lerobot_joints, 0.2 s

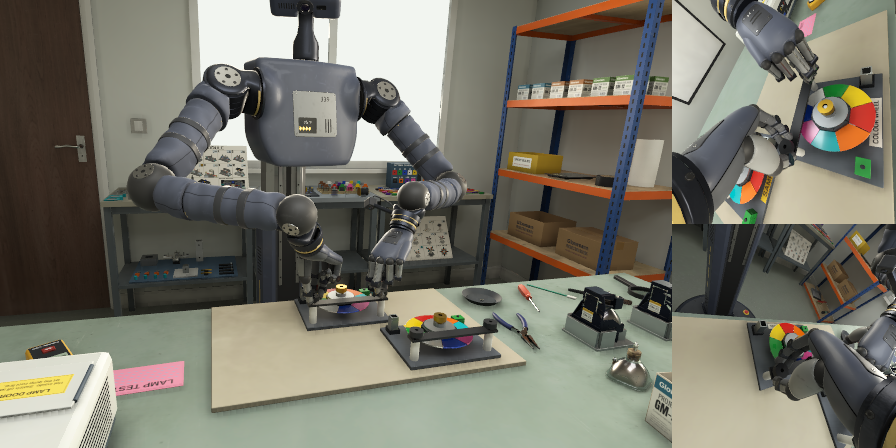R joints 41 38 -60 94 90 -84 -84, 405 -132 81, 0 -1 -100, -61 79 -1, 18, tips 14 30 124, 24 62 126, 6 63 125, -10 40 64, -21 40 57. L joints 33 32 -62 107 45 -59 -1, 436 20 81, 0 1 -100, -47 88 1, 18, tips 16 -30 124, 24 -62 126, 6 -64 125, -9 -40 65, -21 -39 58. Torso joints 778. Base. Camera 1148 -489 444, -85 47 -24, 47 88 3
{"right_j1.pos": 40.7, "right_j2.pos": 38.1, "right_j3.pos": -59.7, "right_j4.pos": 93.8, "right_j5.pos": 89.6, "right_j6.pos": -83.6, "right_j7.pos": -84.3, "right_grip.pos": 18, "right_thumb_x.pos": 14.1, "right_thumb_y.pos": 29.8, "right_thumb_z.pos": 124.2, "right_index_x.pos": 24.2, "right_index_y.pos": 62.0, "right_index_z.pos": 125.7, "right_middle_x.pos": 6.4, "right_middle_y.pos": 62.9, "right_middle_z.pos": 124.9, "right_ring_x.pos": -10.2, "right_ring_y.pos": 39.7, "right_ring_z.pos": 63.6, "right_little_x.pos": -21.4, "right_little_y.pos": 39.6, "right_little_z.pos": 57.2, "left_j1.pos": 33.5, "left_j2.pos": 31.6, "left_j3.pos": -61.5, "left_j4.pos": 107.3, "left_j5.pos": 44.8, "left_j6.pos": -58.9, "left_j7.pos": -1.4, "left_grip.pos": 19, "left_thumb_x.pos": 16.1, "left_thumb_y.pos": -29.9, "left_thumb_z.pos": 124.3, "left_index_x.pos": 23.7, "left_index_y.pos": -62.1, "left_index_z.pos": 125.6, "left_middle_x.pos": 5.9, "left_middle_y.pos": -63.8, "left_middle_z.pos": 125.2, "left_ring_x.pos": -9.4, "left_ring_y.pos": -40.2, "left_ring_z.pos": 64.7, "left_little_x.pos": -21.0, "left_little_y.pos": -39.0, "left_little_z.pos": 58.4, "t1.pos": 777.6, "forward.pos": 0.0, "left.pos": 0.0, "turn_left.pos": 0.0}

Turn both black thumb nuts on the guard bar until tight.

{"right_j1.pos": 33.7, "right_j2.pos": 44.0, "right_j3.pos": -55.1, "right_j4.pos": 102.2, "right_j5.pos": 83.8, "right_j6.pos": -69.3, "right_j7.pos": -62.0, "right_grip.pos": 2, "right_thumb_x.pos": 17.1, "right_thumb_y.pos": 46.8, "right_thumb_z.pos": 119.1, "right_index_x.pos": 22.2, "right_index_y.pos": 52.0, "right_index_z.pos": 122.7, "right_middle_x.pos": 5.4, "right_middle_y.pos": 53.9, "right_middle_z.pos": 122.0, "right_ring_x.pos": -10.2, "right_ring_y.pos": 39.7, "right_ring_z.pos": 60.6, "right_little_x.pos": -20.4, "right_little_y.pos": 40.6, "right_little_z.pos": 55.2, "left_j1.pos": 42.2, "left_j2.pos": 31.2, "left_j3.pos": -66.3, "left_j4.pos": 98.0, "left_j5.pos": 71.0, "left_j6.pos": -59.4, "left_j7.pos": -35.8, "left_grip.pos": 2, "left_thumb_x.pos": 15.8, "left_thumb_y.pos": -47.7, "left_thumb_z.pos": 118.6, "left_index_x.pos": 22.9, "left_index_y.pos": -54.4, "left_index_z.pos": 122.9, "left_middle_x.pos": 5.9, "left_middle_y.pos": -57.3, "left_middle_z.pos": 122.5, "left_ring_x.pos": -9.4, "left_ring_y.pos": -40.2, "left_ring_z.pos": 61.7, "left_little_x.pos": -20.9, "left_little_y.pos": -38.9, "left_little_z.pos": 56.4, "t1.pos": 777.1, "forward.pos": 0.0, "left.pos": 0.0, "turn_left.pos": 0.0}
